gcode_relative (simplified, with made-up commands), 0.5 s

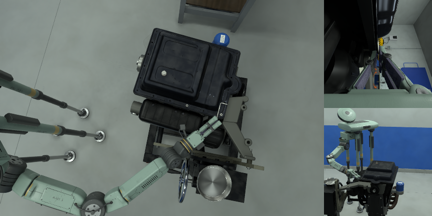R 524 797 945, -7 100 0, 0 0 100, 4. Camera 476 552 1885, -14 9 -99, 56 83 0

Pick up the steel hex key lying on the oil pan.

G91 G1 X13.9 Y-17.3 Z-1.1 A0.0 B0.0 C0.0 S0.4
